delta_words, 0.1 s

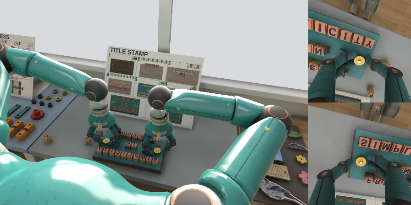R 23 604 483, 0 100 0, -100 0 -1, 34, tips 0 -25 146, 12 24 147, -12 27 147. L -172 607 524, 0 100 1, -100 0 -4, 21, tips 0 21 143, 12 -14 144, -12 -20 144. Base. Camera 1451, 1 63 78, 100 -1 0

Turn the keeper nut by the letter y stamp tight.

R right 1 up 2 tipaway 0 open 1t500500500i500500500m500499500 L up 3 away 1 tipaway 0 open 3t500501500i500500500m500494501 B500500500
